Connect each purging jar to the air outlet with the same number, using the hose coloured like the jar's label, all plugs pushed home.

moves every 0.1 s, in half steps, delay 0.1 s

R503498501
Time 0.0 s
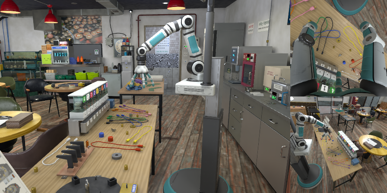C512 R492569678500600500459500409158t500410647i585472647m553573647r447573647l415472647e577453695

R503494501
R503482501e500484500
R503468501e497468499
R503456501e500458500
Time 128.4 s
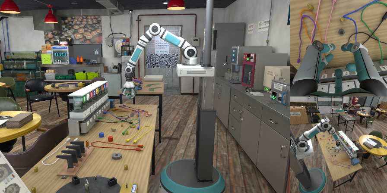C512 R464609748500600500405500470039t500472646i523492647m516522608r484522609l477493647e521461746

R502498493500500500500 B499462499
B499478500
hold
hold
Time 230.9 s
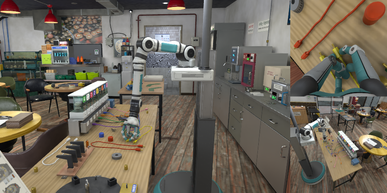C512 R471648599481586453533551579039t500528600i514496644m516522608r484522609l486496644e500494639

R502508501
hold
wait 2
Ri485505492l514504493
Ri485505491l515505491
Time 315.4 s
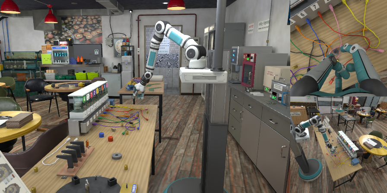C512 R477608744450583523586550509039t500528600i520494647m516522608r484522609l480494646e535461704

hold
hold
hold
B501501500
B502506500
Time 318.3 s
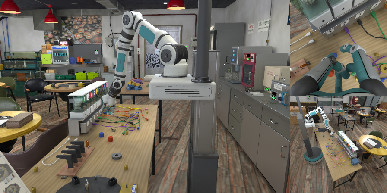C512 R424609628450583523586550508039t500528600i520494647m516522608r484522609l480494646e482461589

hold
hold
hold
hold
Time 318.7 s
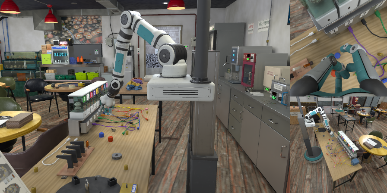C512 R423609625450583523586550508039t500528600i520494647m516522608r484522609l480494646e481461586

hold
hold
hold
hold
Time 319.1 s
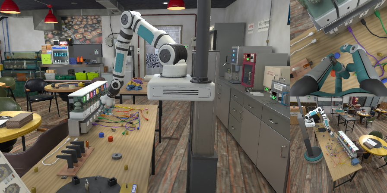C512 R423609625450583523586550508039t500528600i520494647m516522608r484522609l480494646e480461586

R494494481505496509500
R485490465511490517500
R486490467513478515500
R491494478509468510500
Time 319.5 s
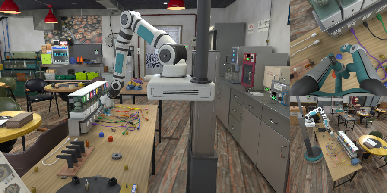C512 R421608622444579524583555513039t500528600i520494647m516522608r484522609l480494646e479461585

R495498483506464507500
R495498485506464505500
R495498485507462502500
R493498483507462502500
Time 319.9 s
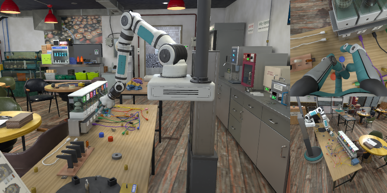C512 R418607617435575514573557537039t500528600i520494647m516522608r484522609l480494646e481463587

R493498483507464502500
R493498483506464500500
R493496483506462500500
R493498483506462500500
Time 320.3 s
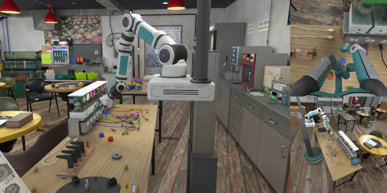C512 R416607613433574497557555561039t500528600i520494647m516522608r484522609l480494646e482465590

R493498483506464500500
R493498483508464500500
R491496484508464500500
R490496482508464498500
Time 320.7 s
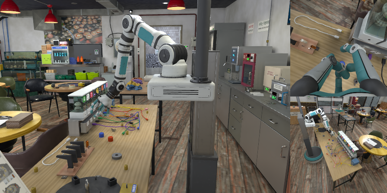C512 R414607609435575484540551576039t500528600i520494647m516522608r484522609l480494646e482466591

R490498482510464497500
R491498484510464499500
R491498484510464499500
R490498482510464497500
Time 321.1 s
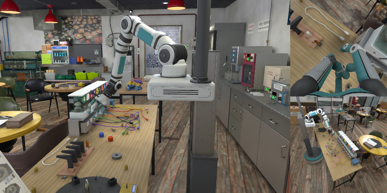C512 R412607605443577471515544589039t500528600i520494647m516522608r484522609l480494646e479468590

R489498483510464497500
R487498485512464498500
R487498485512464498500
R489498483512466498500
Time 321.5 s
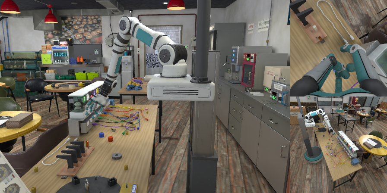C512 R409607602454581464491536593039t500528600i520494647m516522608r484522609l480494646e476469588

R487500483512466498500
R487500485514464498500
R487500485514464498500
R485498486514466498500
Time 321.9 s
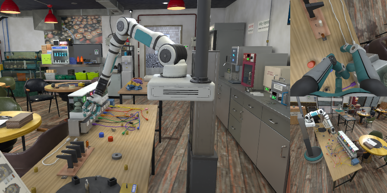C512 R406608598465585461466527590039t500528600i520494647m516522608r484522609l480494646e473470585

R485500486514466498500
R485500486514466498500
R484500488516466497500
R483502491516468497500
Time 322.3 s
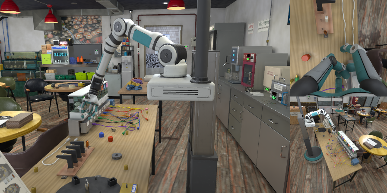C512 R403608595477590463444519581039t500528600i520494647m516522608r484522609l480494646e469472581

R482502489516468497500
R483502491518468497500
R483502493518466497500
R483502493518466497500
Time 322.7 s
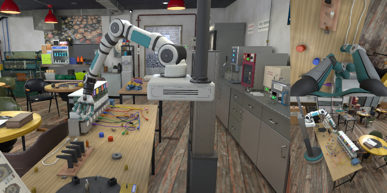C512 R399609594488595471426511566039t500528600i520494647m516522608r484522609l480494646e465474576

R483502493518468499500
R483504493518468499500
R484504494518468499500
R481504493520468498500
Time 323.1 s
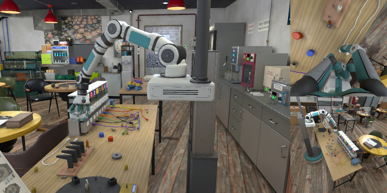C512 R396610593495598480413505549039t500528600i520494647m516522608r484522609l480494646e462475572

R481502493520468496500
R483502493519470494500
R482502495519470494500
R482504497519468492500
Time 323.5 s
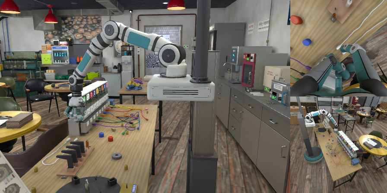C512 R391611592501600494404502527039t500528600i520494647m516522608r484522609l480494646e458477567

R482504497516468489500
R484504496515468487500
R487508498514468485500
R489512497514468485500
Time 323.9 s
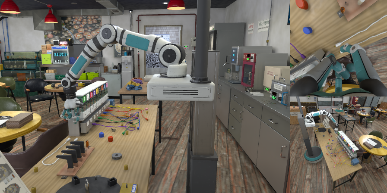C512 R387613592509599509400509500039t500528600i520494647m516522608r484522609l480494646e453484561

R491514498512470486500
R495516497513468488500
R498518499513468488500
R498518499511466486500
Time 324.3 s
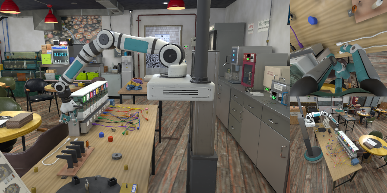C512 R385616592516596522405521477039t500528600i520494647m516522608r484522609l480494646e450491557

R500518500511466486500
R499518498511466488500
R499518498509466489500
R502518499509466489500
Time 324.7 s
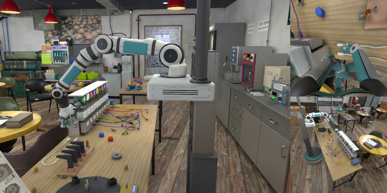C512 R384620592518593533415532459039t500528600i520494647m516522608r484522609l480494646e449496554

R502518499509466489500
R502516499507466489500
R502518499505466490500
R502518499505464490500
